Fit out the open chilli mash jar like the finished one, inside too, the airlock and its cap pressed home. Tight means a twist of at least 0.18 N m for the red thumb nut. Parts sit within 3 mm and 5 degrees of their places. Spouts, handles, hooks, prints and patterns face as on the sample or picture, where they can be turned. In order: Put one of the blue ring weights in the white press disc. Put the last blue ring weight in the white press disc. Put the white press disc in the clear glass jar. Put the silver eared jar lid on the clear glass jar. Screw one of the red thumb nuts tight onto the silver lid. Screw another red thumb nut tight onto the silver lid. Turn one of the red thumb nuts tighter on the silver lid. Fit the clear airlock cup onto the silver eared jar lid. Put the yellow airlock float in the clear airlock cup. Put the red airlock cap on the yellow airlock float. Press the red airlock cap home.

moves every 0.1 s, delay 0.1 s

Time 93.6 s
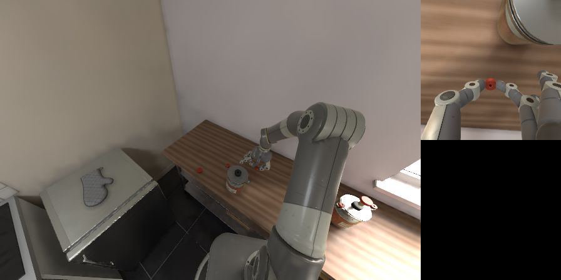C544 R579686383500600501415500553020t500476676i530601674m500520678r470599675e572550310

R491451487499483500500i500496502
R488459482499477500500
R484470476499470500500
R481481471499465501500i500497501r500499500
R479490469499462501500
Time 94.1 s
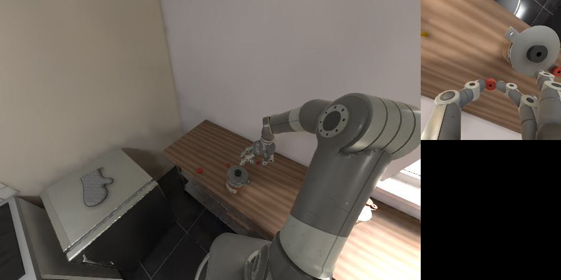C544 R571666371500600501400500506020t500476676i530597676m500520678r470596676e568537292

R479497468499461500500r500498500
R479500469499461500500
R480501471499463500500
R483501474499469500500
R487501480500476501500
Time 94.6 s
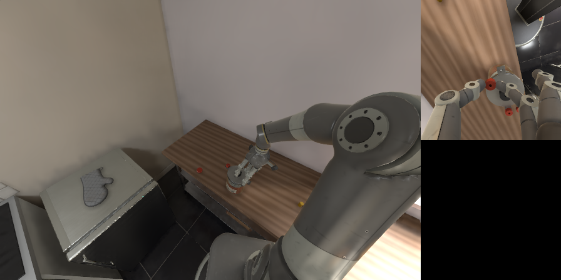C544 R560666355501600500421501439020t500476676i530595676m500520678r470594676e564531280

R491501487500483501500
R495502492499490500500
R497501496499496500500
hold
R500500500
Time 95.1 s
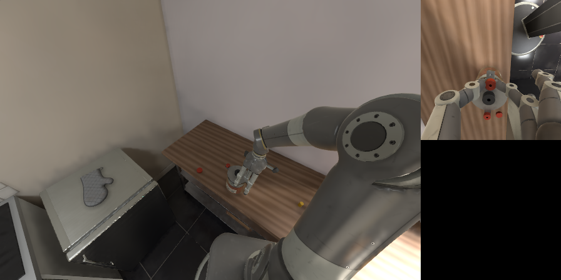C544 R557666350500600500433500426020t500476676i530595676m500520678r470594676e562530278

hold
hold
hold
hold
R501504500t500509497m500486495
R502509500t500507498m500488496
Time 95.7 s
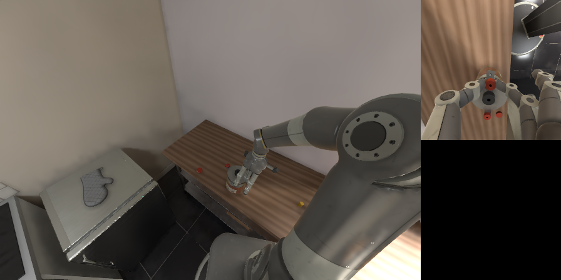C544 R558667351500600500433500426020t500476676i530595676m500520678r470594676e563530278

R502513500t500506498m500490497
R501514500m500491497
R500512499t500505498r500501500
R500510499i500502499m500492497r500503499
R500509500t500504499i500504498r500504499
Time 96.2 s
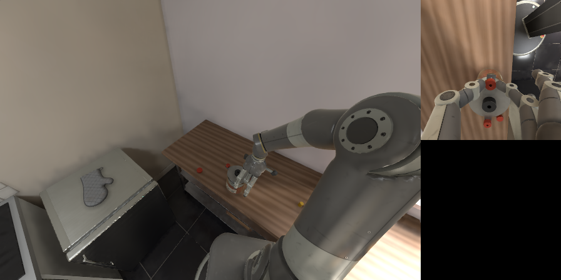C544 R558674350500600500433500426021t500476676i530595676m500520678r470596676e566533283

R500507500i500505498r500504498
R500504500i500505498m500493498r500504498
Ri500504498r500504498
Ri500503498
Rr500503498
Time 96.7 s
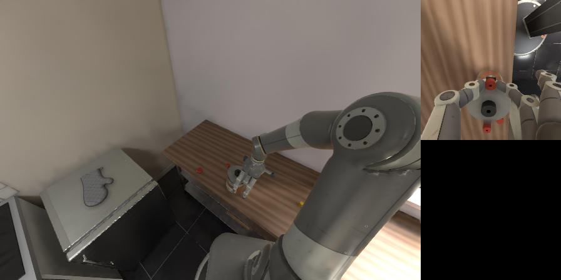C544 R558676350500600500433500426021t500476676i530602673m500520678r470602673e566533285

R500501500500501500500i500502499
R500501500500506500500i500502499r500502499
R500500500500513500500
R500500500500525500500
R500501500500536500500
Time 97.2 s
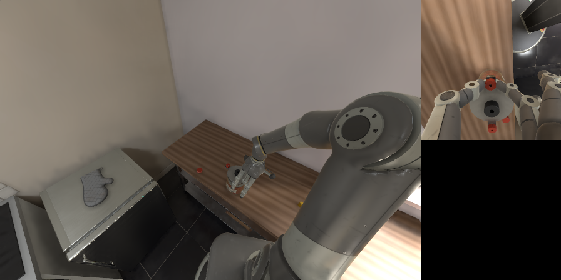C544 R558676350500600500414500449021t500476676i530604672m500520678r470605671e565533285

R500501500500544500500
R499500500500549500500
R499500501500550500500
R500501501500551500500
R500501501500551500500
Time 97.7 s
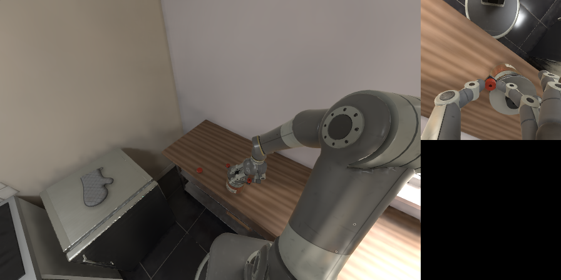C544 R558676351500600500405500532021t500476676i530604672m500520678r470604672e560532285

R500500501500551499500
R500500501500551500500
R500501501500551500500
R500500501500550500500
R500500501500550500500
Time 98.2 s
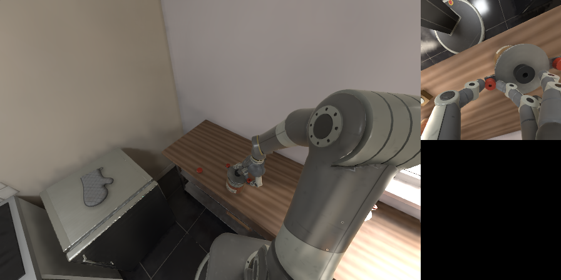C544 R558676351500600500484500599021t500476676i530604672m500520678r470604672e555532286

R500501500500551500500
R500501500500551500500
R500500501500551500500
R501500501500551500500
R501501500500551500500
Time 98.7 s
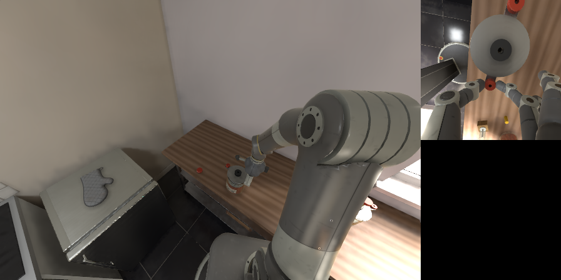C544 R558676351500600500567500574021t500476676i530604672m500520678r470604672e550532287

R500501500500551500500
R500500500500550500500
R501500500500550500500
R501501500500551500500
R500501500500552500500
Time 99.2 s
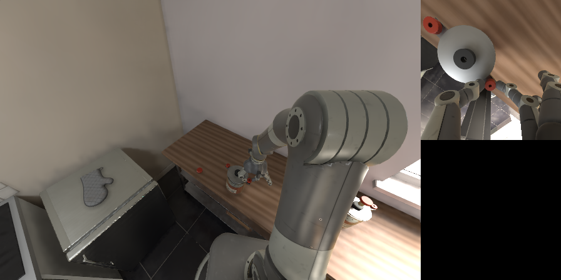C544 R558676351500600500597500474021t500476676i530604672m500520678r470604672e546532287

R500500500500552500500
R500500500500553500500
R500501500500553499500
R500501499500553499500
R500500500500553500500
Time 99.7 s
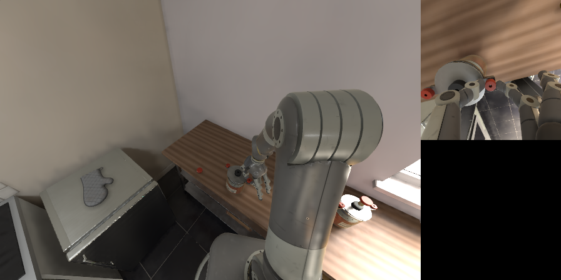C544 R558676351500600500527500404021t500476676i530604672m500520678r470604672e540533288

R500500500500552500500
R500500500500544500500
R500501500500533500500
R500501500500518500500
hold
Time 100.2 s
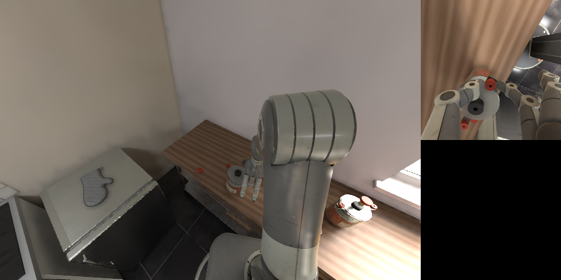C544 R558676350500600500466500406021t500476676i530604672m500520678r470604672e535534288

hold
R500500500500497500500t500503499m500495499r500501500
R500500500500493500500t500501500m500498500r500501500
R500501501500481500500t500499500m500501500r500499500
R499501501500467500500t500498500m500502500r500499500
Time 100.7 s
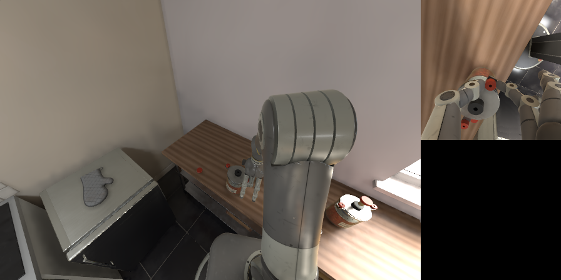C544 R558676351500600500481500402022t500476676i530604672m500521679r470605672e536533288

R500501501500456500500t500497500m500503500
R500500501500450500500t500496500m500504500
R500500500500447500500i500509494m500505500r500509494
R500500500500447500500i500514490r500514491
R500500500500447500500i500514490m500502499r500514490
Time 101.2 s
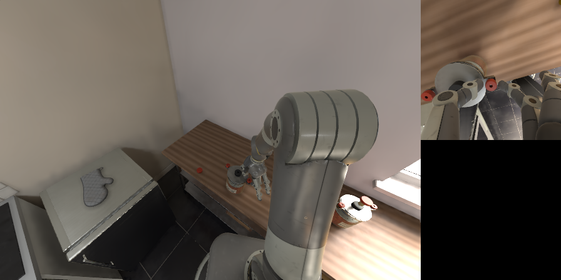C544 R558676351501600500569499428032t500471676i530612667m500527679r470612667e542533288

R500499500500447501500i500510492r500511492
R500500499500448501500i500507495r500507494
R500500500500448500500i500505496
R500500500500448500500r500501499
R500500500500448500500i500501499r500503497
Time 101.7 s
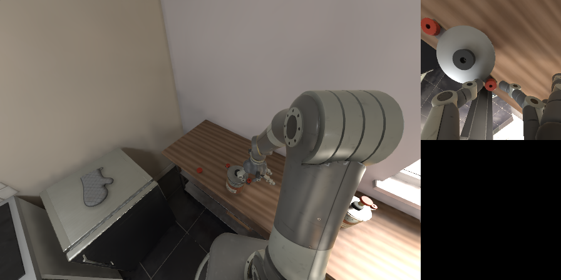C544 R558676351500600500598500521033t500471676i530624658m500527678r470621661e547532287

R501500499500449500500i500501499r500505496
R501500500500450500500
R500500500500450500500r500503497
R500500500500450500500
R500499500500450500500
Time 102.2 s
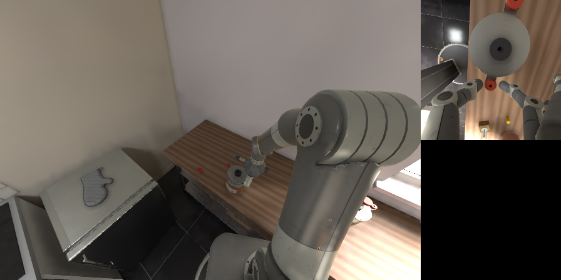C544 R558676351500600500536500593033t500471676i530624657m500527678r470625657e552532286

R500499500500449500500
R500500500500449500500
R500500500499450500500
R500500500499450500500
R501500500500450500500
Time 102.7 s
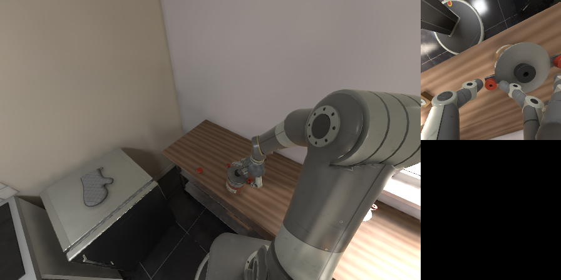C544 R558676351500600500442500581033t500471676i530624657m500527678r470625657e556532286

R500500500500450500500
R500500500500450500500
R500500500500449500500
R500501500500449500500
R500500500500449500500
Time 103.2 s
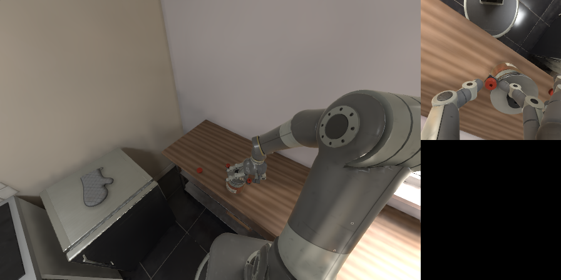C544 R558676351500600500401500486033t500471676i530624657m500528678r470625657e561533286

R500500500500448500500
R500500500500447500500
R501500500500449500500
R501500500500458500500
R500500500500469500500
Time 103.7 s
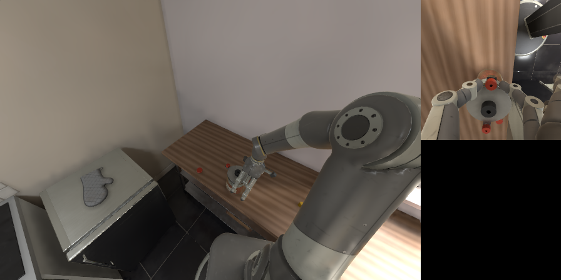C544 R558676351500600500446500416033t500471676i530624657m500528678r470625657e567534285

R499500500500483500500
hold
hold
R500500500500504500500t500505499m500496500
R500500500500508500500t500506499
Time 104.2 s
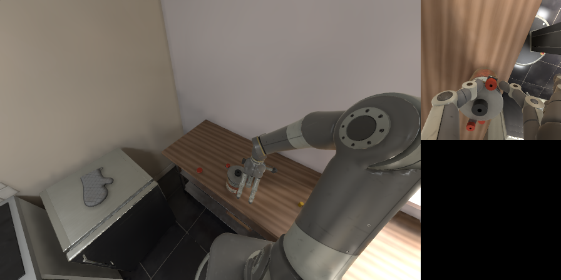C544 R558676351500600500458500409032t500472676i530624657m500527678r470625657e568534285

R500499500500513500500t500506500m500496500
R500499500500519500500t500505500m500496500
R500500500500532500500t500504500m500496500
R500501499500543500500t500501500m500499500
R500500499500549500500t500503499i500498502m500496499r500498502
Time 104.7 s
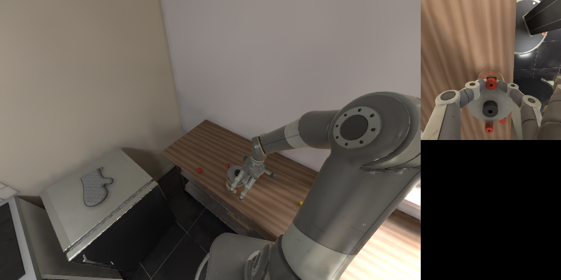C544 R558676351500600500413500450022t500477676i530624657m500523678r470625657e564533285

R500500500499552500500t500504498i500494505m500495498r500493506
R500500500499552500500t500505498i500493506m500494498r500493506
R500500500500552500500i500492506r500492506
R500500499501552500500i500492506r500492506
R500500499500552500500i500492506r500492506
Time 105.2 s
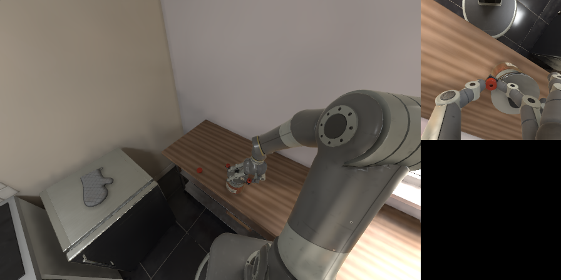C544 R558676351500600500412500548021t500477676i530614665m500522678r470614666e559533286

R499500500500552500500i500493505r500492505
R499500500500552500500i500493504
R499499500500552500500
R499499500500552500500i500497502r500498501
R500500501500552500500
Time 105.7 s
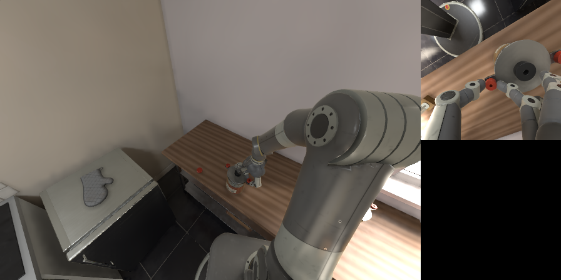C544 R558676351500600500494500600021t500477676i530606670m500522678r470607670e554532286

R500500501500552500500
R500499500500552500500
R500500501500552500500
R499500501500552500500
R500499501500552500500
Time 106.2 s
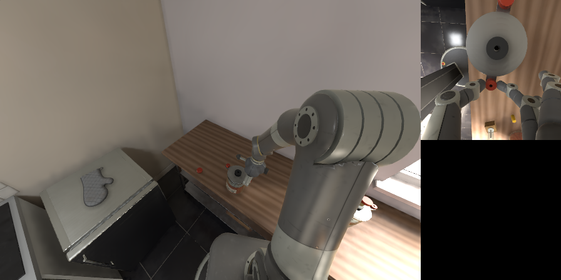C544 R558676351500600500576500565021t500477676i530605671m500522678r470606670e549532287

R500500500500552500500
R500500501500553500500
R500500501500553499500
R500500500500552499500
R500500500500552500500
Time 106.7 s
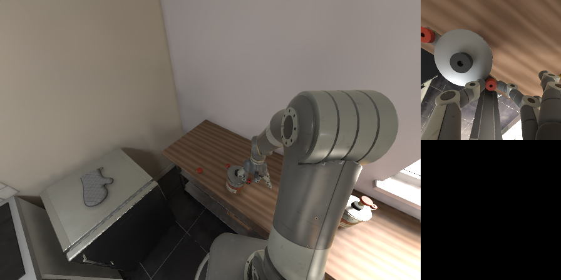C544 R558676351500600500592500460021t500477676i530605671m500522678r470606670e544533288

R501500500500552500500
R501500500500552500500
R500500500500552500500
R500500500500553500500
R500500500500554500500
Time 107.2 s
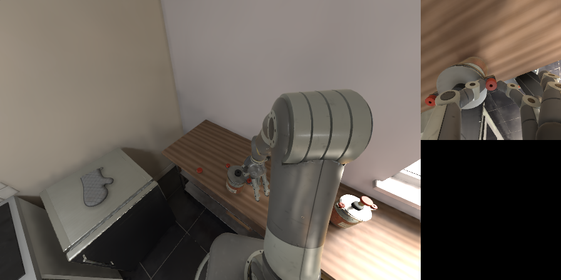C544 R558677351499600500523500403021t500477676i530605671m500522678r470606670e538533288

R500500500500547499500
R500500500500537499500
R500500500500523500500
R501500500500509500500
hold
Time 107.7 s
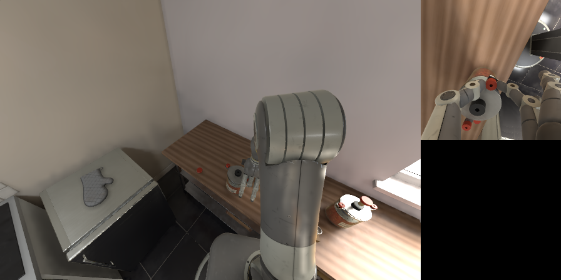C544 R558677351500600500465500406021t500477676i530605671m500522678r470606670e534534289

hold
R500500500500497500500t500503499m500496499
R500499500500493500500t500501500m500499500
R500499499500480500500t500499500m500501500
R500499499500466500500t500497500m500502500
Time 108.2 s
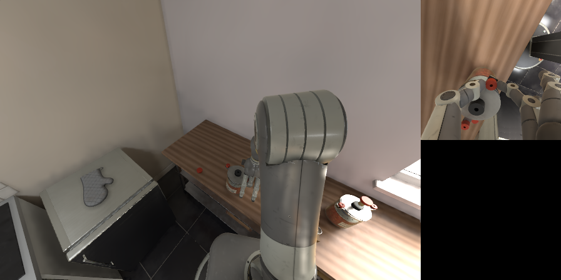C544 R558676351500600500488500401023t500476676i530605671m500523678r470606670e535534289

R501499500500456500500t500496500m500504500
R500500500500450500500t500496500m500504500
R500500500500448500500i500503498r500503498
R500500500500447500500t500497500i500511493r500511493
R500500500500447500500i500514490r500513491
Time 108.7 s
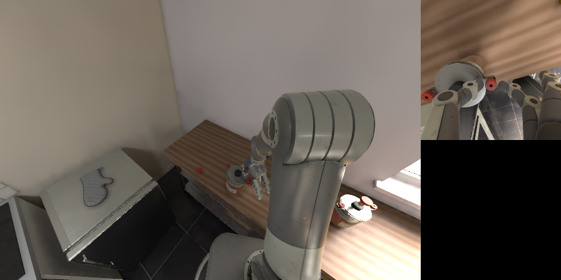C544 R558676351500600500569500427032t500472676i530609669m500527678r470610668e541533288

R500500500500447501500i500513490r500512492
R500500500499447501500i500509493r500508493
R500499500500448500500r500505496
R500500500500448500500i500503498r500503497
R500500499500449500500r500502498
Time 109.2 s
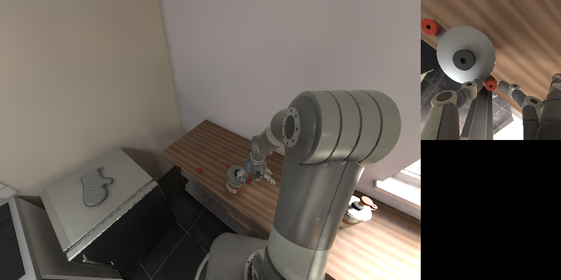C544 R558676351500600500595500531033t500471676i530624658m500527678r470624658e547532287

R500500500500450500500
R500500500500450500500i500502498
R500500500500450500500
R501500500500449500500
R501499500500449500500
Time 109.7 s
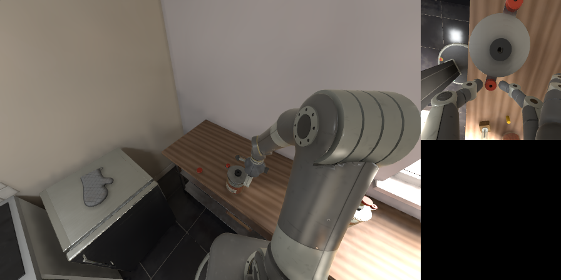C544 R558676351500600500536500593033t500471676i530623659m500527678r470624657e551532287

R500499500500450500500
R500500500500450500500
R500500500499450500500
R500500500499449500500
R500500500500449500500
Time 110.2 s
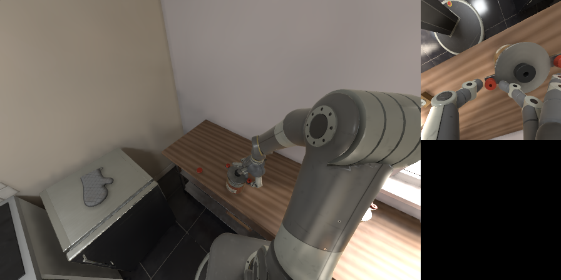C544 R558676351500600500434500575033t500471676i530623659m500527678r470624657e556532286

R500500499500450501500
R501500499500450500500
R501500500500450500500
R500500500500449500500
R500500500500448500500
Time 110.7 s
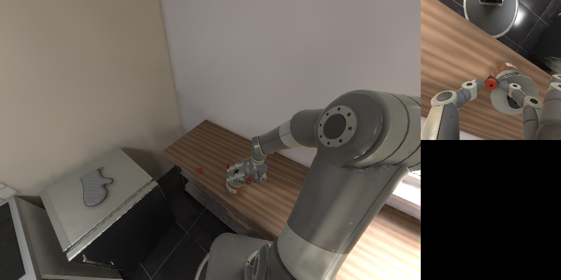C544 R558676351500600500400500496033t500471676i530623659m500527678r470624657e561533285

R500500500500448500500
R500500500500448500500
R500500500500449500500
R500500500500457500500
R500500501500469500500
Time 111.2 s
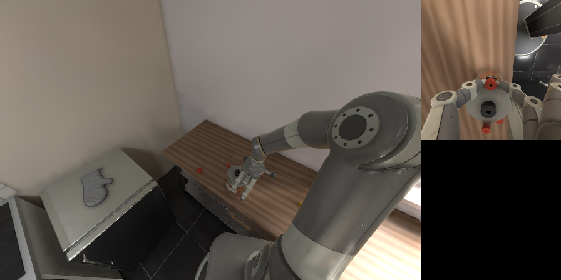C544 R558676351500600500446500416033t500471676i530623659m500527678r470624657e566533285

R500500501500484500500
R500500500500495500500
hold
hold
R500500500500504500500t500504500i500502498m500496500
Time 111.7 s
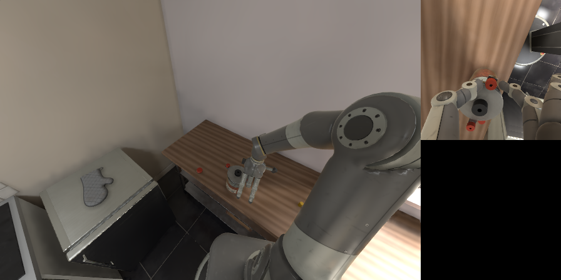C544 R558676351500600500459500409033t500471676i530623659m500527678r470624657e567534285

R500500500500508500500t500505500m500495500
R500500500500513500500t500505500m500495500
R500500499500519500500t500505500m500495500
R500500500500532500500t500502500m500499500
R500500500500543500500t500502499i500501499m500496498r500498502
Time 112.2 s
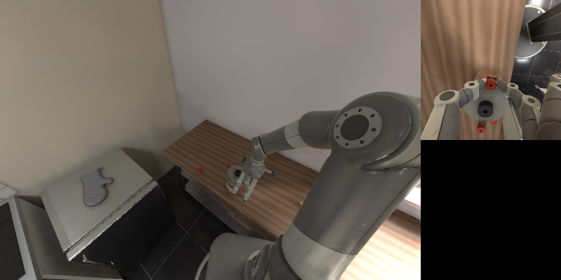C544 R558676351500600500430500428023t500476676i530622659m500522678r470624657e565533285

R500500500500549500500t500503499i500497502m500495498r500495504
R500500500500551500500t500504499i500495504m500493498r500493506
R500500500500552500500i500496503r500492506
R500499500500552500500t500504499i500499501r500493505
R500499500500552500500r500493505
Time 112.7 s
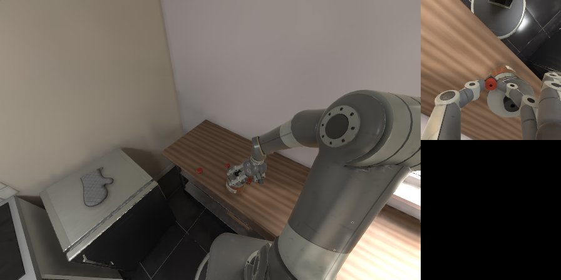C544 R558676351500600500404500529021t500476676i530613667m500521678r470614665e559533286

R500500500500552500500i500501499r500494504
R500500500500552500500r500495504
R500500500500552500500r500495504
R500500500500552500500i500498501r500495503
R500500500500553500500i500496502
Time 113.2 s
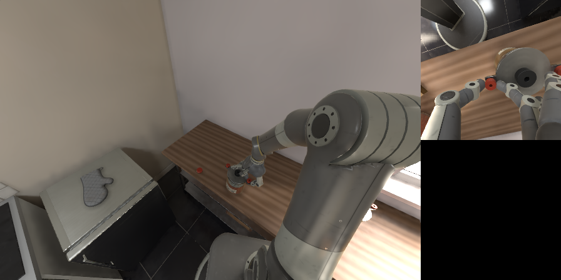C544 R558676351500600500464500593021t500476676i530613666m500521678r470607670e555532286

R500500500500553500500
R500500500500552500500i500495503
R500500500500552500500
R500500500500552500500
R500500500500552500500
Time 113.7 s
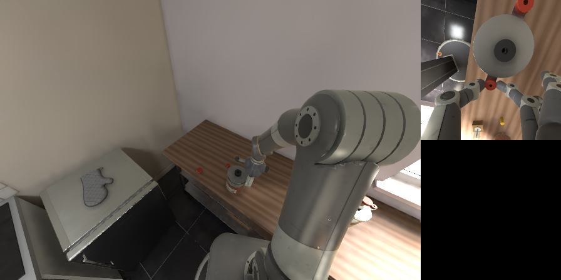C544 R558676351500600500569500572021t500476676i530607670m500521678r470605671e550532287

R499500500500552500500
R499500500500552500500
R500500500500552500500
R500500500500552500500
R500500500500552500500
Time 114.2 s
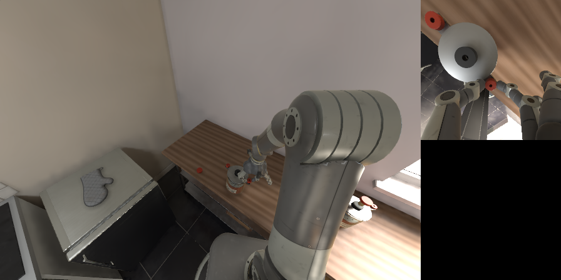C544 R558676351499600500599500489021t500476676i530606670m500521678r470605671e545533288

R500500500500552499500
R500500500500552499500
R500500500500552500500
R500500500500553500500
R500500500500553500500
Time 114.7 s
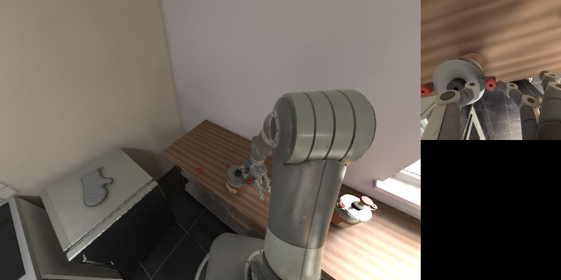C544 R558677351500600500533500406021t500476676i530606670m500521678r470605671e539533288

R500500500500554500500
R500500500500548500500
R500500500500537500500
R500500500500522500500
R500500500500508500500
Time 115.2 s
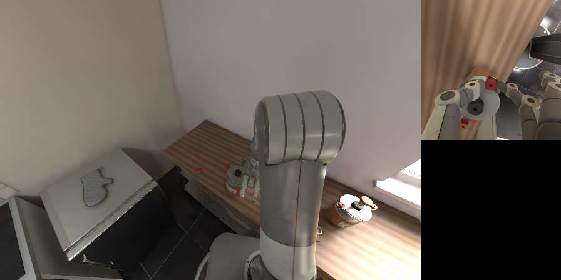C544 R558677351500600500466500406021t500476676i530606670m500521678r470605671e533534289

hold
hold
R500500500500497500500t500503499m500497499
R500500500500493500500t500501500m500499500
R500499500500480500500t500499500m500501500
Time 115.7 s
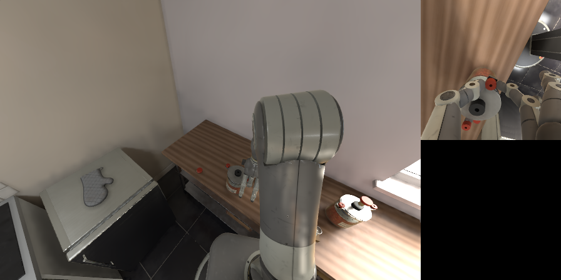C544 R558677351500600500470500405022t500476676i530606670m500521678r470605671e533534289

R500499500500467500500t500497500m500502500
R500499500500456500500t500496500m500504500
R500500500500448500500t500495500i500502499m500505500r500502499
R500500500500446500500i500510493r500511493
R500500500500447500500i500513491m500502500r500515490
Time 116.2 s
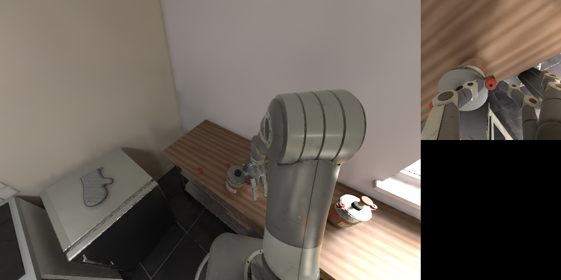C544 R558676351500600500553500415032t500471676i530610668m500527678r470609669e539533288

R500500500500448500500i500513490r500513491
R500500500500448500500i500509493r500509493
R500499500500449500500
R500499500500448501500i500503498r500503497
R500500499500448501500i500501499r500502498
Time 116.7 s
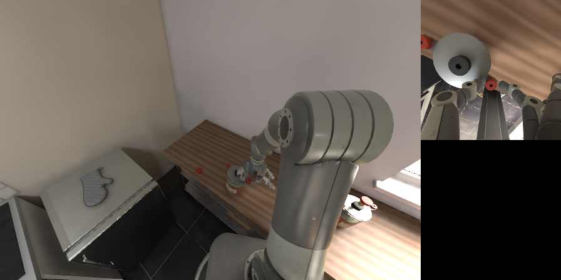C544 R558676351500600500599500511034t500470676i530625657m500527678r470623658e545532287

R501500500500448500500
R500500500500448500500i500501499
R500500500500448500500i500503497
R500500500500448500500
R500500500500449500500
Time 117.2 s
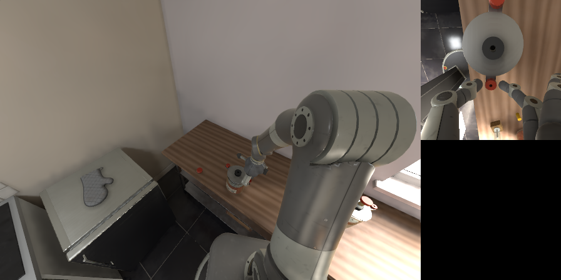C544 R558676351500600500552500586034t500470676i530622659m500527678r470624657e550532287

R500500500500449500500
R501500500500448500500i500504496
R501500500500448500500
R500500500500448500500
R500500500500448500500
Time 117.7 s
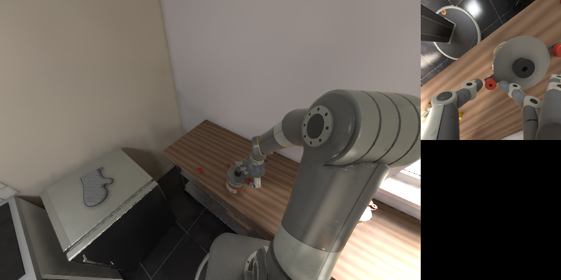C544 R558676351500600500446500584034t500470676i530622659m500527678r470624657e555532286

R500500500499448500500
R500500500499448500500
R500500500500448500500
R500500499500448500500
R500500499500449500500
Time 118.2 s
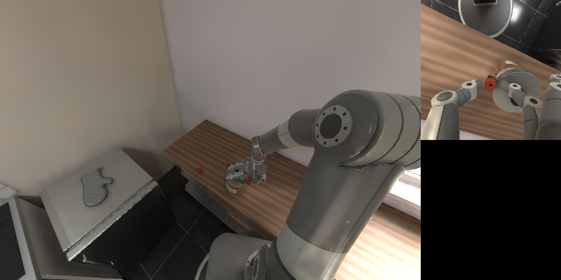C544 R558676351500600500400500498034t500470676i530622659m500527678r470624657e559533286

R500500500500449500500
R500500500500448500500
R501500500500448500500
R501500500500456500500
R500500501500467500500
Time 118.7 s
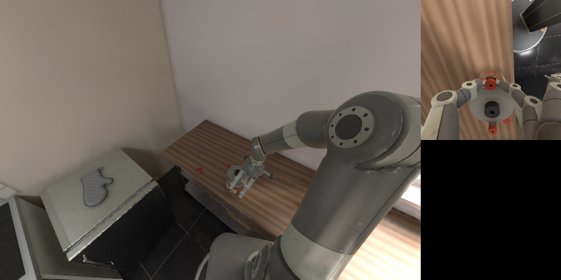C544 R558676351500600500436500423034t500470676i530622659m500527678r470624657e565533285

R499500500500481500500
R500500500500493500500
hold
hold
R500500500500502500500t500503500i500503497m500497500
